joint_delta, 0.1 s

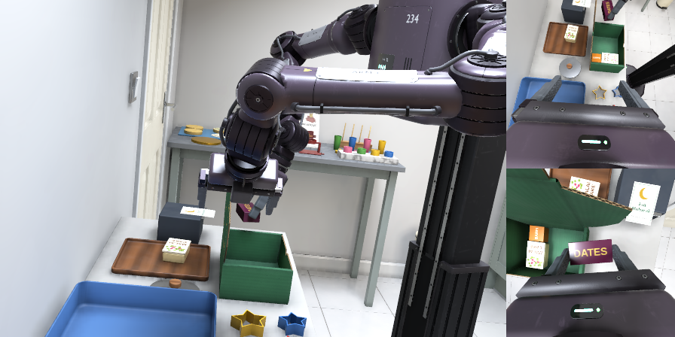R joints 48 72 -102 129 -20 -56 115, 330 -232 136, 42 -4 -91, -9 -100 0, 78. L joints 66 43 -75 81 -71 23 19, 493 101 258, -19 -64 -74, -96 29 -1, 110. Torso joints 924. Base. Camera 816 956 547, -37 -90 -23, -93 35 12

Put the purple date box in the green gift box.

R436359651455224417769496 L498501500501502499499500 T502 B500500500
